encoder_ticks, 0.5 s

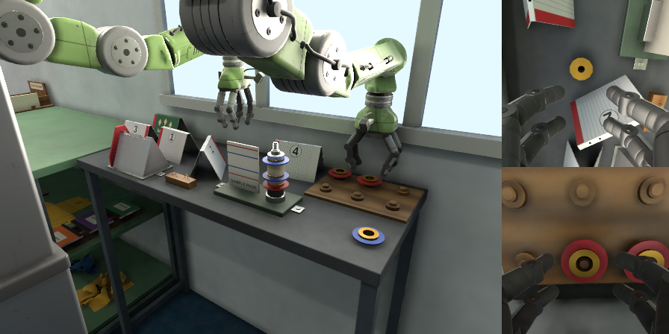R joints 1 28 25 40 143 113 48, 625 -211 56, 0 0 -100, -7 100 0, 58, tips 19 -37 147, 18 37 147, -18 38 147, -18 -37 147. L joints -8 -12 77 41 50 -134 65, 512 139 141, -1 -1 -100, -99 -13 1, 41, tips 19 28 147, 18 -28 147, -18 -28 147, -18 28 147. Torso joints 813. Base. Camera -160 -495 384, 70 61 -38, 65 -76 -3
2064,2366,2337,2498,3673,3335,2590,58,19,-37,147,18,37,147,-18,38,147,-18,-37,147,1962,1907,2922,2518,2622,518,2789,41,19,28,147,18,-28,147,-18,-28,147,-18,28,147,813,0,0,2048

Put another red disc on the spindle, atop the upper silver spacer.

2065,2365,2335,2498,3676,3332,2591,59,19,-38,147,18,38,147,-18,38,147,-18,-38,147,1989,1922,2901,2515,2601,541,2784,41,19,28,147,18,-29,147,-18,-29,147,-18,28,147,813,0,0,2048
